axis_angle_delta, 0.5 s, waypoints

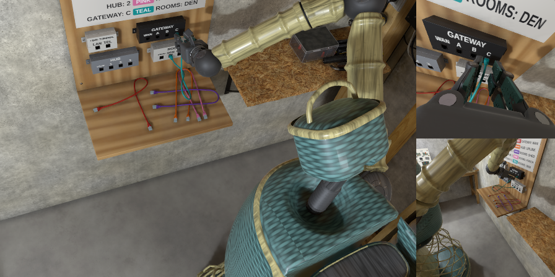R 833 -50 1163, 90 -8 -43, -9 -100 0, 23. Base. Camera -175 522 2260, 45 -35 -82, -46 -88 12

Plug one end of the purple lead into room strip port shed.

position: -13.6 2.4 2.8; rotation: -0.30 0.92 0.26 25.5
base: 0.0 0.0 0.0
